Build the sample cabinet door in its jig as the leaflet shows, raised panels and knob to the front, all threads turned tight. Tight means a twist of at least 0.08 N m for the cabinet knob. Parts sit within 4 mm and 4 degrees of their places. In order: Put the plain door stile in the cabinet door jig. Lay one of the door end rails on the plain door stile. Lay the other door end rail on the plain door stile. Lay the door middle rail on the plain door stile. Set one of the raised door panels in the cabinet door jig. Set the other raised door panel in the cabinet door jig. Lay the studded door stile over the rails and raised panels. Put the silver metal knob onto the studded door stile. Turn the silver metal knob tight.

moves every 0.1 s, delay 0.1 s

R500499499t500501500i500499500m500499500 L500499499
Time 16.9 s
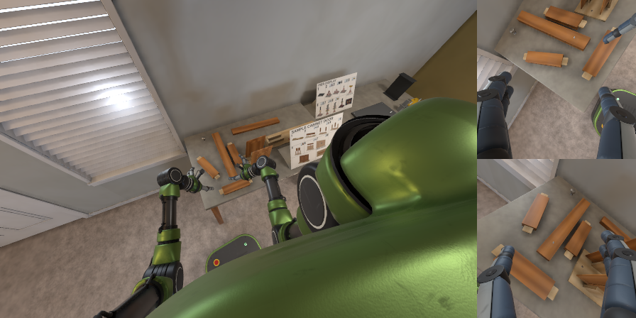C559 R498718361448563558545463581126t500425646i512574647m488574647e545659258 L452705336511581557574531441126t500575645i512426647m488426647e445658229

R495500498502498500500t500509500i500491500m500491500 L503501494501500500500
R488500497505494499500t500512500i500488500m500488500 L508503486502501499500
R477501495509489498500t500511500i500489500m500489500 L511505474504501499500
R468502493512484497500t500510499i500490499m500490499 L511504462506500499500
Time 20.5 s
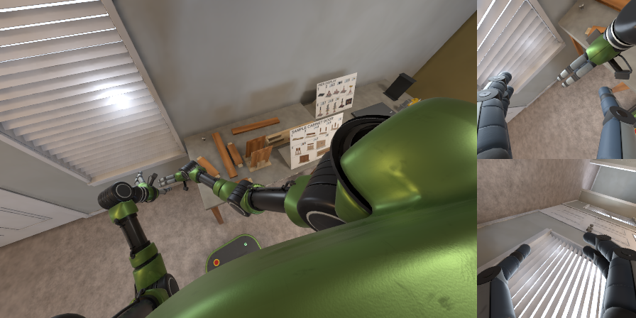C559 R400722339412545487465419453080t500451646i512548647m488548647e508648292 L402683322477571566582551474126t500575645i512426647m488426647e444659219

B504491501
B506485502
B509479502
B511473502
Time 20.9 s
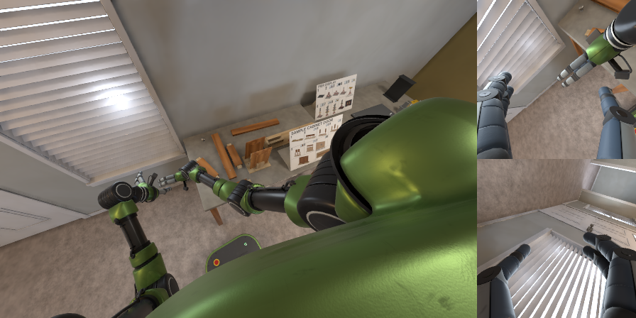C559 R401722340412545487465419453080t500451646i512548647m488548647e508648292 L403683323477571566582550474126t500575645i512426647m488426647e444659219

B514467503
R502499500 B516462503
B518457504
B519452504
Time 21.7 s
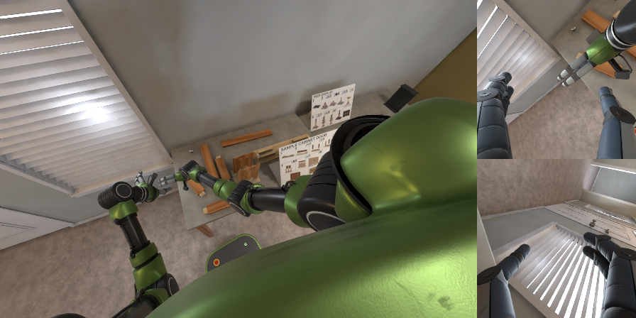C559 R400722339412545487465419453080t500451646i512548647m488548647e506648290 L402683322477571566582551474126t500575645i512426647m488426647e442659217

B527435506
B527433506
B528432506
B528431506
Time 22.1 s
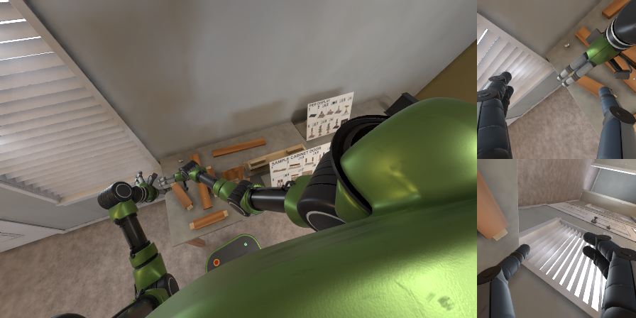C559 R400722339412545487465419453080t500451646i512548647m488548647e506648289 L402683322477572566582550474126t500575645i512426647m488426647e441659216

B529430506
B529430506
B529431506
B528432506
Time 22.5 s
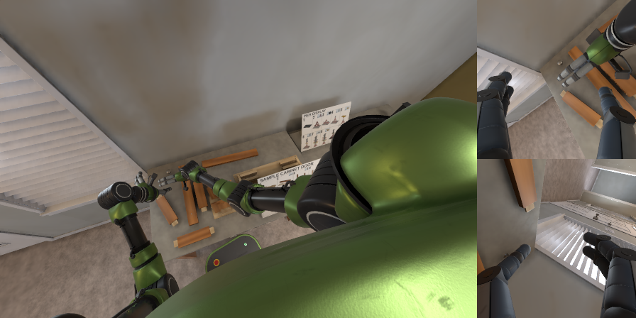C559 R400722339412545487466419453080t500451646i512548647m488548647e508648291 L402683322477572566582551474126t500575645i512426647m488426647e443659219

B527434506
B526436506
B525439505
B524442505
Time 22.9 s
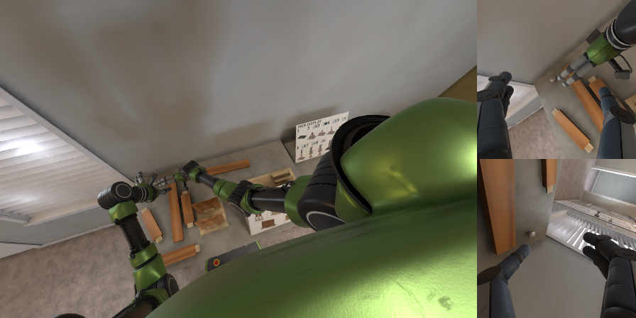C559 R400722339412545487466419453080t500451646i512548647m488548647e508648291 L402683322477572566582551474126t500575645i512426647m488426647e443659218

B523446505
B521450505
B519455504
B517459503
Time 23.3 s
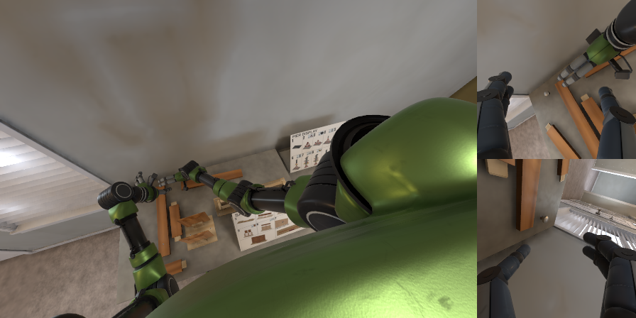C559 R400722338412545486466419453080t500451646i512548647m488548647e507648291 L402683322477572566582551474126t500575645i512426647m488426647e443659218

B515464503
B512470503
L500499498 B509476502
B507482501
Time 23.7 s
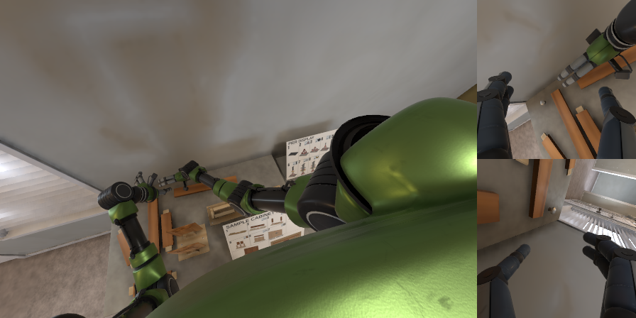C559 R400722338412545486466419453080t500451646i512548647m488548647e507648290 L402683321477572566582551474126t500575645i512426647m488426647e443659217

B505488501
B503494501
hold
hold
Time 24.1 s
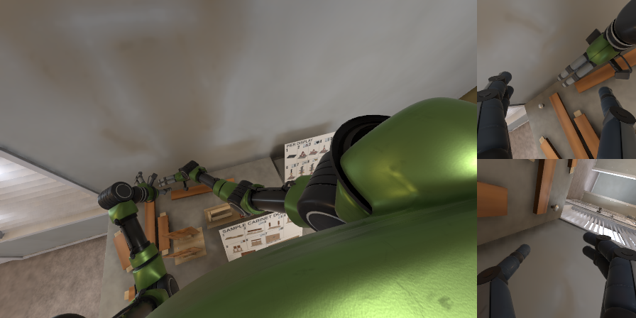C559 R400722339412545486466419453080t500451646i512548647m488548647e507648291 L402683322477572566582551474126t500575645i512426647m488426647e443659218

hold
hold
hold
R503500500 L502499500501500500500t500499500i500501500m500501500
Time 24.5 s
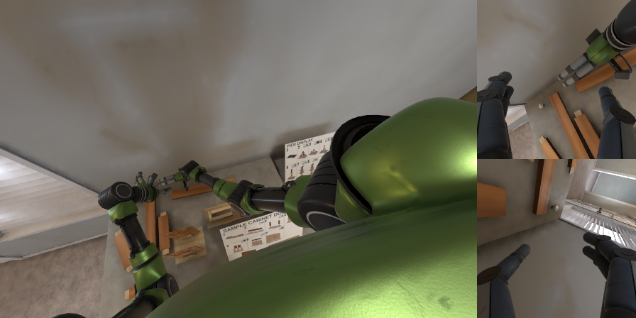C559 R400722339412545487465419453080t500451646i512548647m488548647e508648292 L402683322477571566582551474126t500575645i512426647m488426647e444659219

R508502501503497498500 L503500501504502498500t500491500i500509500m500509500
R515506502507493496500 L505502502509504497500t500488500i500512500m500512500
R523509503512488494500 L507503503515506494500t500489500i500511500m500511500
R530513503516484492500 L510504505520508492500t500489500i500511500m500511500
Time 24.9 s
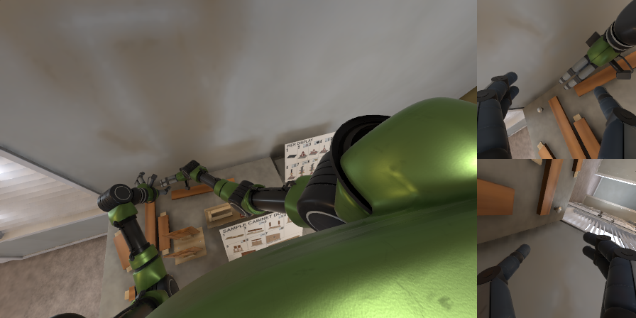C559 R403723339414548485466422447080t500451646i512548647m488548647e509648291 L403684323480568571583550475112t500565646i512436647m488436647e444659217

R538515503521480489500 L513505507526510490500t500489500i500511500m500511500
R544517503524477487500 L516507508531511489500t500489500i500511500m500511500
R547520503526475484500 L518507509535511489500t500489500i500511500m500511500
R548522504527474483500 L519507509537510488500t500489500i500511500m500511500
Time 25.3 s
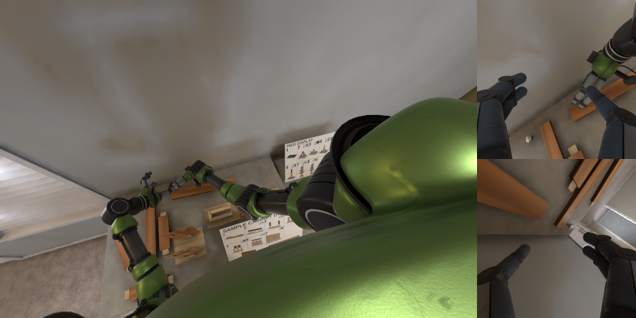C559 R416729341426564479473442423080t500451646i512548647m488548647e515651289 L408685326497544590586547480087t500553646i512449647m488449647e447659212

R547524506527473481500 L519507509537508489500t500489500i500511500m500511500
R546526507526472480500 L519507508535506489500t500489500i500511500m500511500
R542526506524473480500 L517505507531504491500t500489500i500512500m500512500
R538524506522474481500 L515503506526503493500t500488500i500512500m500512500
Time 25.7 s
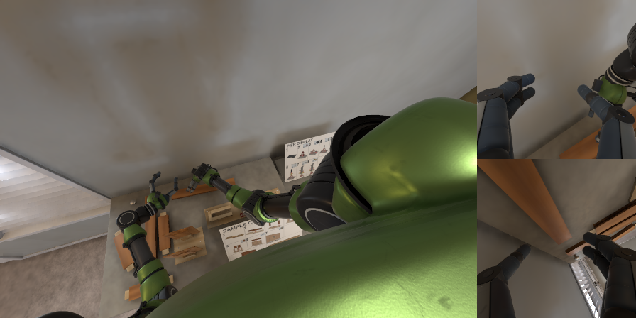C559 R433738343450585482492475404080t500451646i512548647m488548647e521654285 L415687330510502600591541490061t500540646i512461647m488461647e448659211

R534521504518478483500 L512502504519502495500t500496499i500503499m500503499
R529517504515481485500 L509501502514501497500t500485496i500512497m500512497
R522513503512486488500 L505500501508501498500t500497499i500502499m500502499
R516510502509489492500 Lt500485496i500512498m500512498
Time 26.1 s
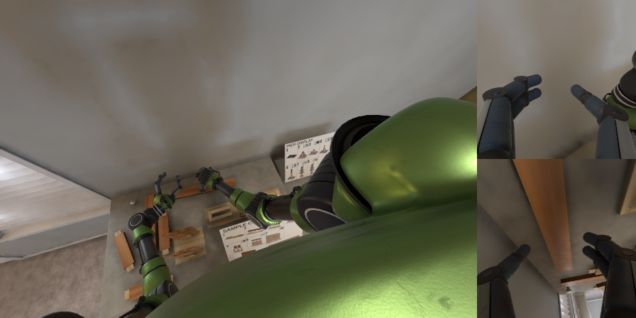C559 R444746345472595491516495401080t500451646i512548647m488548647e523655283 L418687331511479597593537497038t500527644i512472645m488472645e446659214

R510506500505494495500 Lt500503502i500500502m500500502
Lt500492498i500506499m500506499
Lt500507502i500496501m500496501
hold
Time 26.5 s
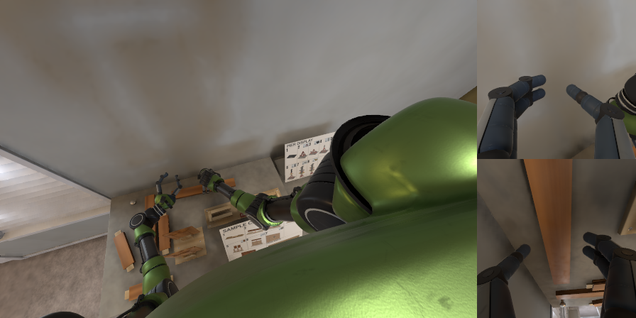C559 R448748345478597495523500403080t500451646i512548647m488548647e524656282 L419687332512477597593536497027t500522643i512477645m488477645e445659216

Li500496501m500496501
hold
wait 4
R500506500
R500514500
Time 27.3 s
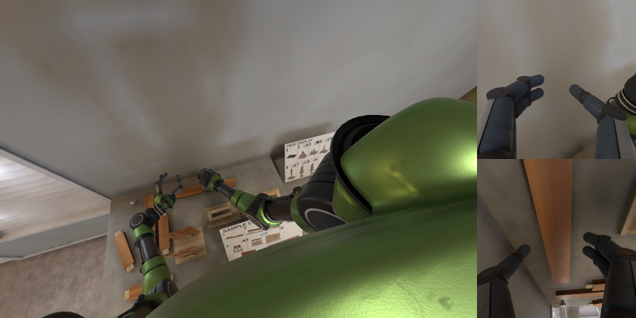C559 R448748345478597495523500403080t500451646i512548647m488548647e524656282 L419687332512477597593536497038t500528645i512473646m488473646e445659216

R500520500
R500521499
R500519500
R501517499t500504500i500497500m500497500
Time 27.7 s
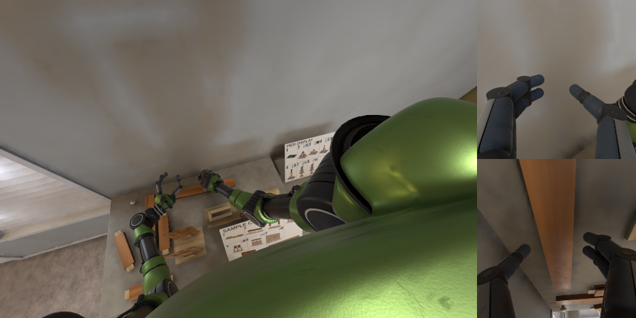C559 R447755346478597494523499403080t500451646i512548647m488548647e520654285 L419687332512477597593536497038t500528645i512473646m488473646e445659215

R501514500i500496500m500496500
R501511499t500504500i500496500m500496500
R500506499t500505500i500496500m500496500
R501503499i500495500m500495500
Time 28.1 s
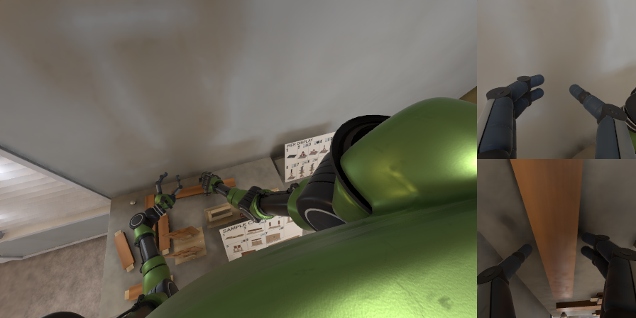C559 R447760346478597495523500403072t500455646i512544647m488544647e516652288 L419687332512477597593536497038t500528645i512473646m488473646e445659215

Rt500505500i500495500
Rt500505500m500495500
Rt500505500i500495500m500495500
Rt500505500m500495500
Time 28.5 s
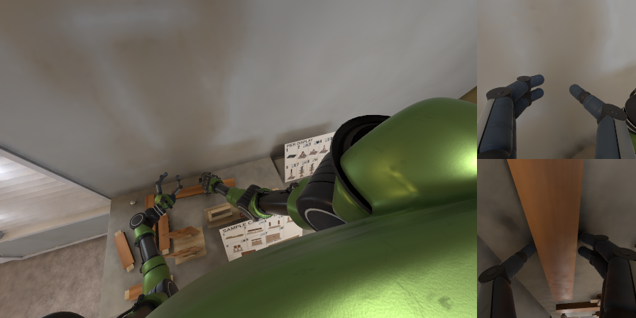C559 R447760346478597494523499403065t500460646i512544647m488540647e516652289 L419687332512477597593536497038t500528645i512473646m488473646e445659216

Rt500505500i500495500m500495500
Rt500505500i500495500m500495500
Rt500500499m500500499
Rt500506499m500495499
Rt500520495i500484499m500484497
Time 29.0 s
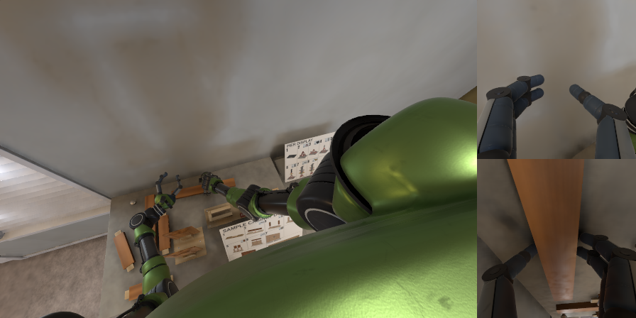C559 R447760346478597494523499403058t500464646i512543646m488536647e516652289 L419687332512477597593536497038t500528645i512473646m488473646e445659216

R501499499t500532489i500474496m500474494
R501493499t500534486i500471494m500469491
R501486499t500534486m500465489
R500479500500501500500t500532487
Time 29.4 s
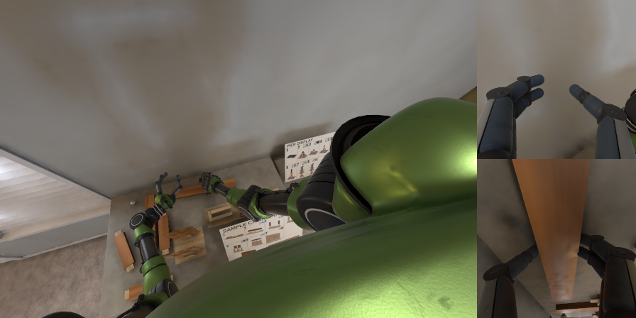C559 R448759345478597494523499403049t500470644i512537646m488537647e516652288 L419687332512477597593536497038t500528645i512473646m488473646e445659215

R501475499497503500500
R499473498491508498500
R498474495484513497500
R495474491477518495500
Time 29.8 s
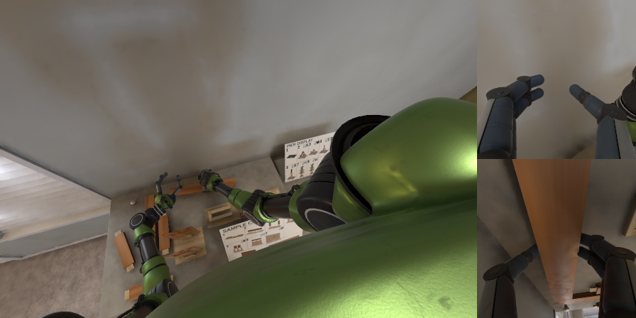C559 R447751345479597490517493402050t500470644i512537646m488537647e520654285 L419687332512477597593536497038t500528645i512473646m488473646e445659216

R494473486471521494500
R495469481467523493500
R496465477464524493500
R499462476464525492500
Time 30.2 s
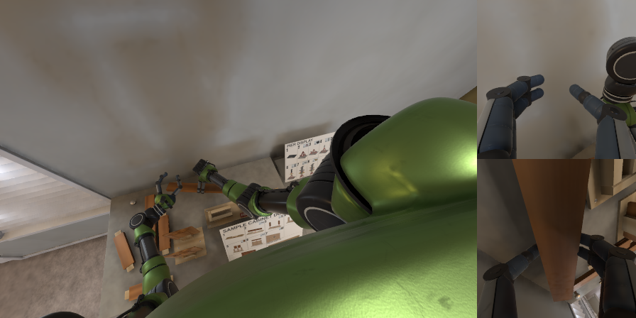C559 R446742340480591463491461408050t500470644i512537646m488537647e516651290 L419687332512477597593536497038t500528645i512473646m488473646e445659215

R501461476464527491500
R504462478465528491500 L502499499
R505463479466530491500
R506464482468531491500
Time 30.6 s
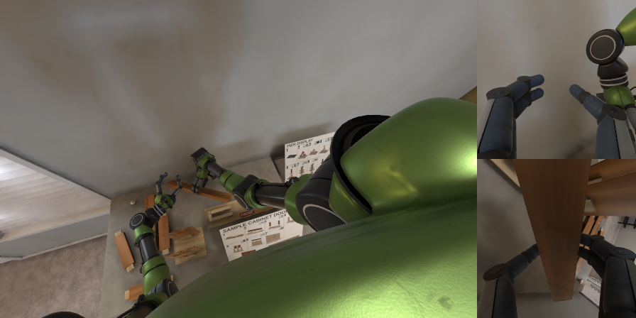C559 R446729331471572437461431440050t500470644i512537646m488537647e512648297 L419687331512477597593536497038t500528645i512473646m488473646e445659215

R506466484469532490500
R505467488470533491500
R504468491470533491500
R503468495471534493500
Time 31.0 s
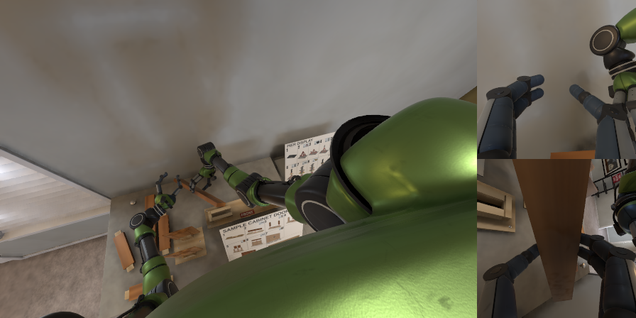C559 R446717325451551430438423487050t500470644i512537646m488537647e515648299 L419687331512477597593536497038t500528645i512473646m488473646e445659215

R503468498471534494500
R502469503472535495500
R501469508472534497500 L502500498
R500470513472534498500 L506502496499501498500
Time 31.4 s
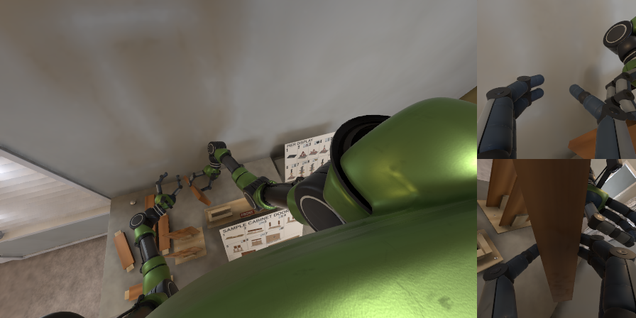C559 R446705326424532444440434545050t500470644i512537646m488537647e524652296 L419687331512477597593536497038t500528645i512473646m488473646e445659215

R499471517471534500500 L511504493498503496500
R498473522471534501500t500531488i500475494 L519507491497506495500
R497474525470533503500 L525509491496507494500
R497476525469532504500 L530510495495507494500
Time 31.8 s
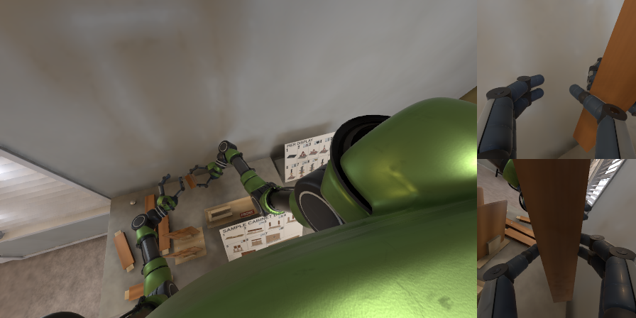C559 R445695334406517471466457584050t500470644i512537646m488537647e530655291 L424690329516480597595531491038t500528645i512473646m488473646e446659214

R496477524468530506500 L530511500494506494500
R496479522468527507500 L526510504495504495500
R497481519469524508500 L520510506496503496500
R498483515472519508500 L511506505
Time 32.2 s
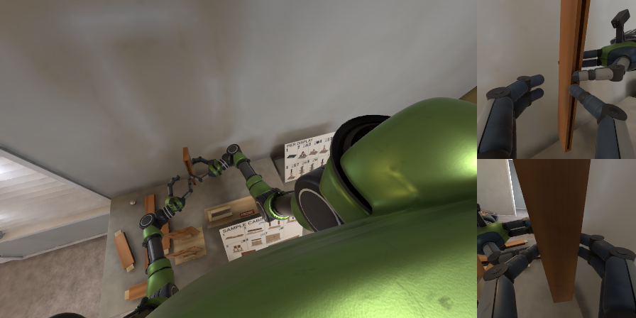C559 R443688342400506497496487599050t500470644i512537646m488537647e533656288 L433693330520484597596525485038t500528645i512473646m488473646e447659213

R500486510476515508500
R500489507482511507500
R501493504487508505500 L501499499
R501495502492505503500
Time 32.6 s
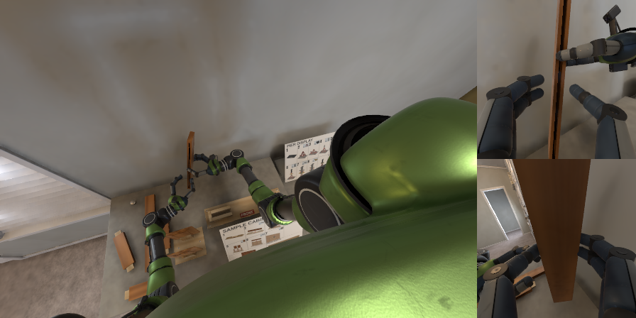C559 R443683347401499515515517598050t500470644i512537646m488537647e536657283 L435694331520485597596523483038t500528645i512473646m488473646e446659214

hold
hold
hold
hold
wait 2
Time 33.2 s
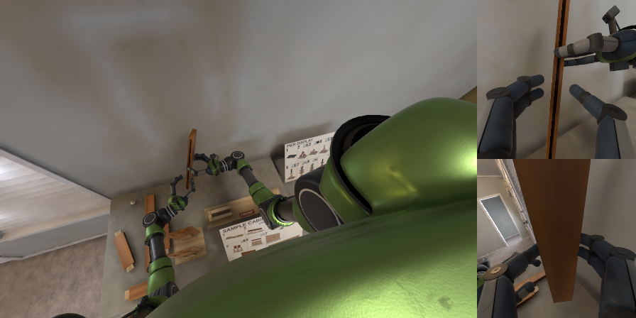C559 R443683347401499517516520597050t500470644i512537646m488537647e536657282 L435694331521485597596523483038t500528645i512473646m488473646e446659214

L500500498
hold
hold
L500499499
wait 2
L503498506500498500500
L506497512499496500500
L508495518499495501500
L508495520500495501500
